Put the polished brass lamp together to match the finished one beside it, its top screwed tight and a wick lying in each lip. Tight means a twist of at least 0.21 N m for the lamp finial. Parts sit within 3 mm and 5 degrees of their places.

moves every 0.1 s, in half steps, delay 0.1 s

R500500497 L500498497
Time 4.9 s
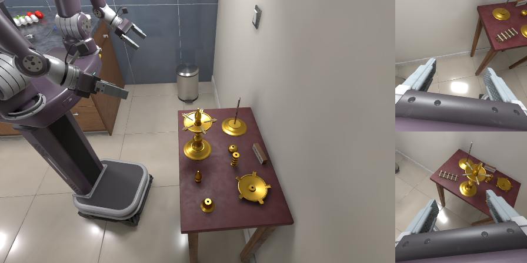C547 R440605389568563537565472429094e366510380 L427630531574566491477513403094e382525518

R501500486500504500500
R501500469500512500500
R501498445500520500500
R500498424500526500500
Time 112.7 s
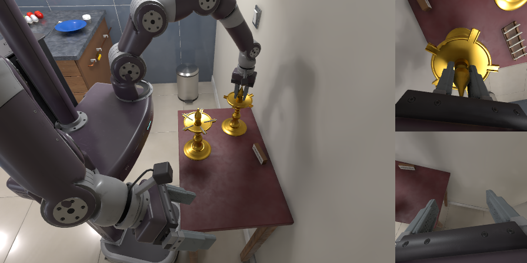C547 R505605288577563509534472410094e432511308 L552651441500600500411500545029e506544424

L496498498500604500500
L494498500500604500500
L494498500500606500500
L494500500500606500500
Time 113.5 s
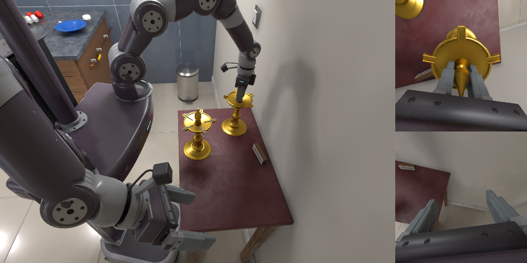C547 R505605288577563509534472410094e432511308 L552651441500600500546500589029e506544424

L494500503501604499500
L494500503501606499500
L494500503501606499500
L497500503501606499500
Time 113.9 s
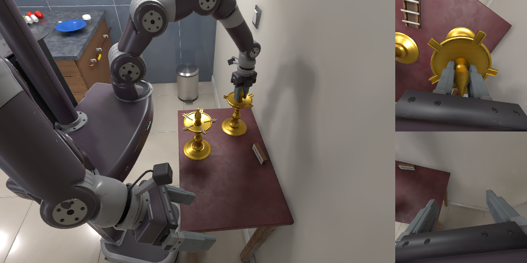C547 R505605288577563509534472410094e432511308 L552651441500600499595500530029e506544424

L497500503501606499500
L497500500500606500500
L496500498501608499500
L496498498501602499500
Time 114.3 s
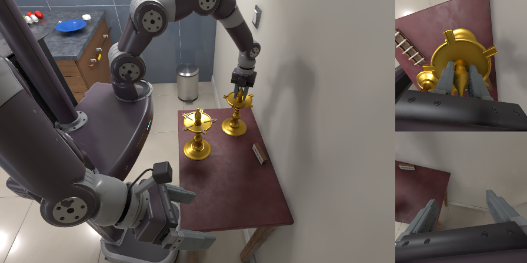C547 R505605288577563509534472410094e432511308 L552651442500600500589500455029e506544424

L496498498500564500500
hold
hold
hold
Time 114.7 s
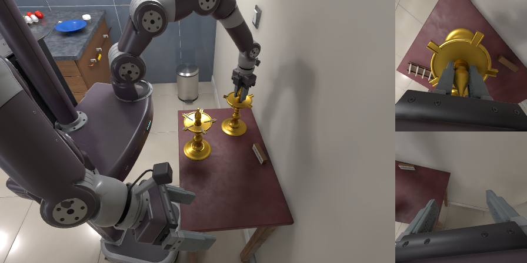C547 R505605288577563509534472410094e432511308 L552651441500600500559500419029e506544424

L497498500500502500513
hold
hold
hold
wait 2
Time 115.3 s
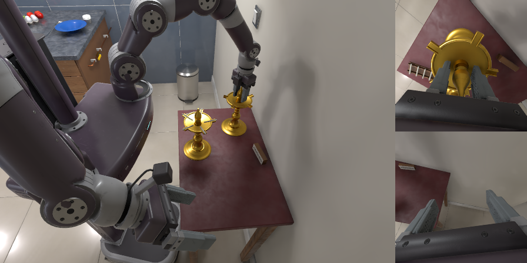C547 R505605288577563509534472410094e432511308 L552651441500600500558500419042e506544424

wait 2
L497476500
L497450500
L496422498500498500500
L493408498501492499500
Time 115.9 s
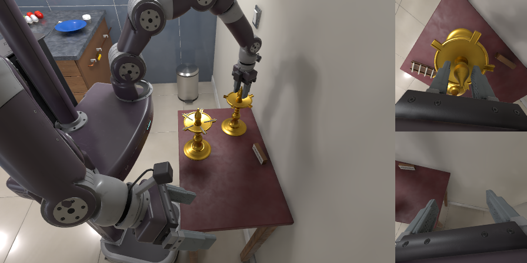C547 R505605288577563509534472410094e432511308 L552644442500600500558500419042e504541423

L485418498503470497500
L476438498504448496500
L473452500504440496500
L473460500504438496500
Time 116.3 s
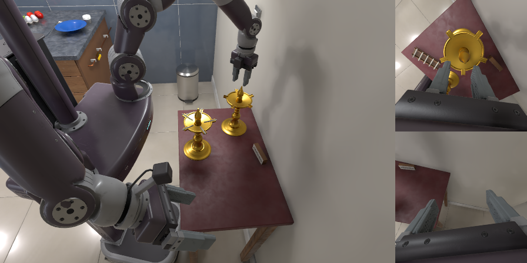C547 R505605288577563509534472410094e432511308 L548628441503600503578500437042e496531420

L472470502506438497500
L467480503507438499480
L464494506507438499500
L460508510506438500500
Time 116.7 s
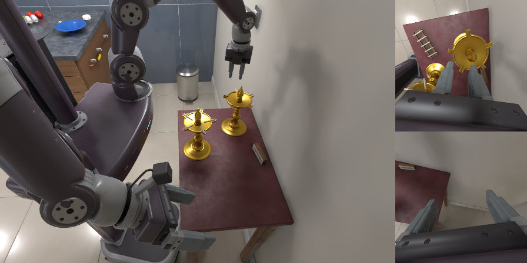C547 R505605288577563509534472410094e432511308 L542623442503600509598499479021e489525417

L457530515507438502500
L454548518506438503500
L451558521504438502500
L448564520504438502500
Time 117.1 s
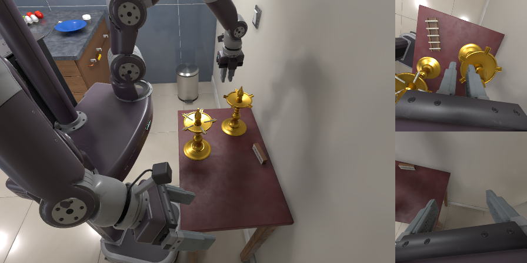C547 R505605288577563509534472410094e432511308 L533631445496599513597500525022e488526418

L447568519506438503500
L447568519506438503500
L448566518506438503500
L450566516503438503500
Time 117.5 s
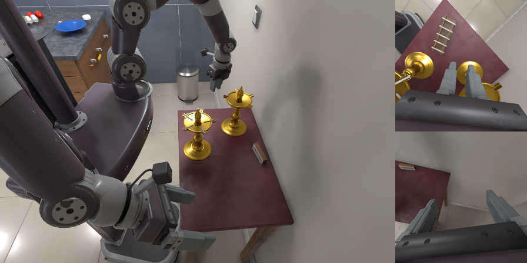C547 R505605288577563509534472410094e432511308 L522646450489599513575500566022e491532423

L451568509503438503500
L453566502503438503500
L455566495503438503500
Re501500499 L458566490501438501500e506550521
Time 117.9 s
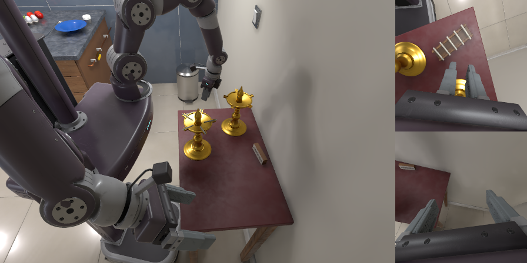C547 R505605288577563509534472410094e432511308 L511661451481598507536501593022e495541429

L461566481501438501500
L464566473500438500500
L467564467500440500500
L472560463501444499500
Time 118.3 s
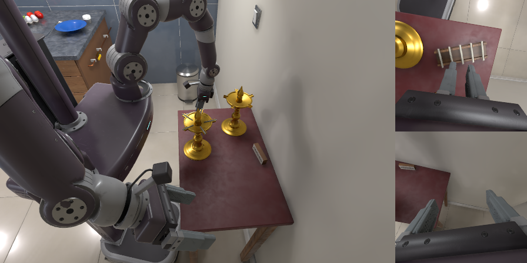C547 R505605288577563509534472410094e432511307 L503676447479598498490500600022e497553434

L479546468501456499500
L484530477499470499500
L491514487499484499500
hold
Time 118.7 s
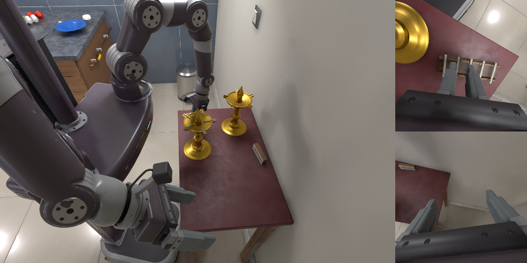C547 R505605288577563509534472410094e432511307 L499685441480598492461500592022e498561436

hold
L500498500
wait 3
L501498499
hold
hold
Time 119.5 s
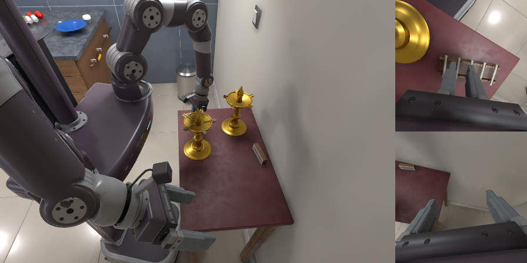C547 R505605288577563509534472410094e432511307 L499685441481598492461500592022e498561436

hold
L496514496500500500491
L492530491
L493532490
L496526493501500499500
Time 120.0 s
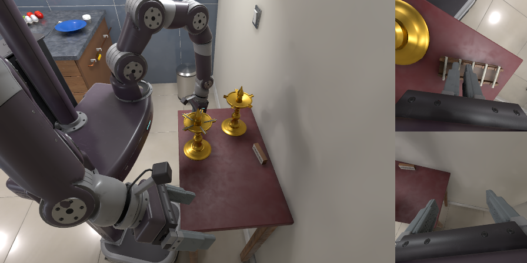C547 R505605288577563509534472410094e432511308 L499689440480598491461500592013e499564437

L496520496
L497516497
L499508499
hold
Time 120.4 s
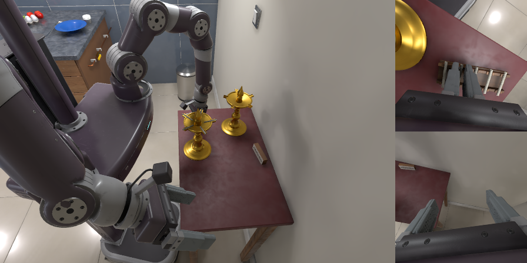C547 R505605288577563509534472410094e432511308 L498694439481598492461500592013e500569437

L499502499500500500487
hold
hold
hold
hold
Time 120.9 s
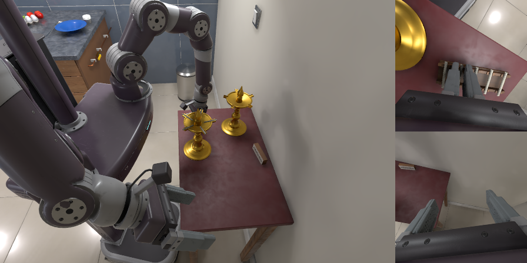C547 R505605288577563509534472410094e432511307 L498694439481598492461500592013e500569437

hold
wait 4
L497482500
L500458503
L515436516502498496500
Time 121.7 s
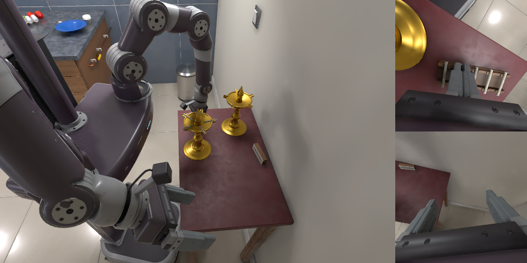C547 R505605288577563509534472410094e432511307 L498693439481598492461500592005e500568436

L527424532503494492500
L536422545503492489500
L544424554505492487500
L551424556508492488500
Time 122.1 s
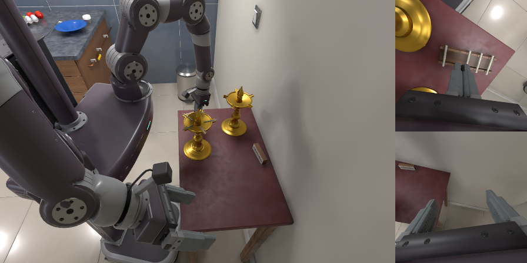C547 R505605288577563509534472410094e432511307 L504678445487599494458500591005e495554436

L556424552508494488500
L562426544506496489500
L569428534505498490500
L575432523503500492500
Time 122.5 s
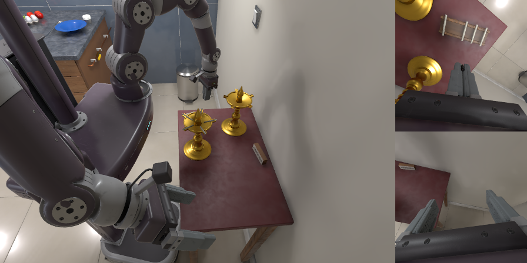C547 R505605288577563509534472410094e432511307 L516662456496600498453500589005e491544436

L580434516503502492500
L585438506503506494500
L586438499502508496500
L585442495502508496500
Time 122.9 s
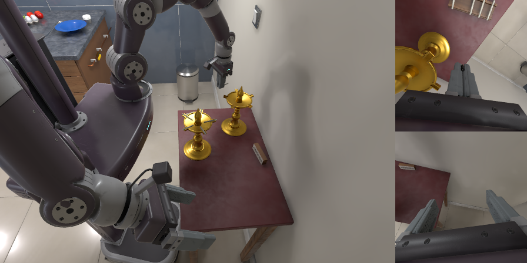C547 R505605288577563509534472410094e432511308 L533648460501600501455500589005e493540433

L587448491500508494500
L586468478500506497500
L581492461501506499500
L559526446500506500500
